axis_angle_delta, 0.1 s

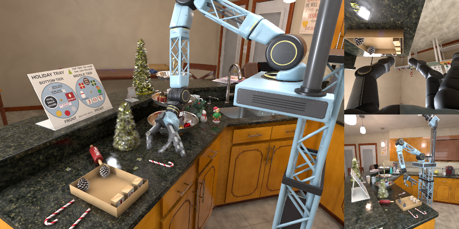R 475 313 176, -2 71 -70, -100 -1 2, 37, tips 0 -31 176, 30 125 157, 0 29 178, -30 125 157. Base. Camera -94 1044 681, 52 -78 -35, -83 -56 1

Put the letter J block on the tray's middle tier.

position: 0.7 6.6 -1.7; rotation: -0.59 -0.59 -0.56 0.6; gripper: 3.7; thumb: 0.0 0.0 0.0; middle: 0.0 0.0 0.0; ring: 0.0 0.0 0.0
base: 0.0 0.0 0.0
